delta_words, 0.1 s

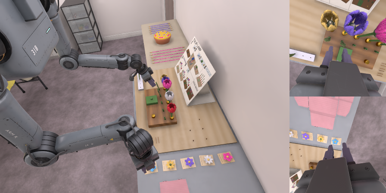R -83 717 279, 0 100 0, -89 0 -45, 29. L -50 765 846, 38 92 7, 19 0 -98, 30. Base. Camera 928, -10 72 69, 99 13 0

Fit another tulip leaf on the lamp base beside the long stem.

R right 0 L left 32 down 2 away 48 tipaway 1 cw 2 tipleft 3 close 1 B500500500
